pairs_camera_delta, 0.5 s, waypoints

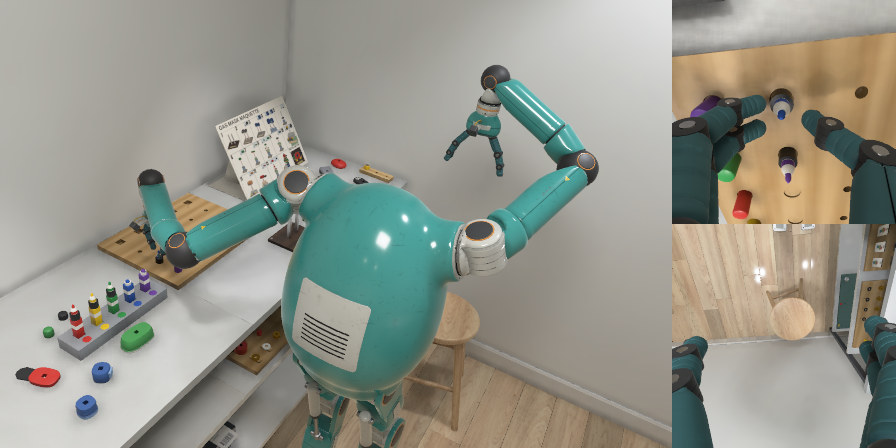R 379 -169 1539, -10 83 55, -85 -36 39, 126, tips 0 -75 146, 12 74 147, -12 74 147. L -545 75 1716, -9 83 54, -78 -40 49, 29, tips 0 24 145, 12 -23 147, -12 -23 146. Base. Camera 1896, 9 -83 -55

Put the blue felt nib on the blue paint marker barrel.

R: position x=+0 y=+0 z=+0 | L: position x=-3 y=+24 z=+16 grip=+1 thumb thumb_x=+0 thumb_y=-1 thumb_z=+0 index index_x=+0 index_y=+0 index_z=+0 middle middle_x=+0 middle_y=+0 middle_z=+0 | base forward=+0 left=+0 turn_left=+0.0
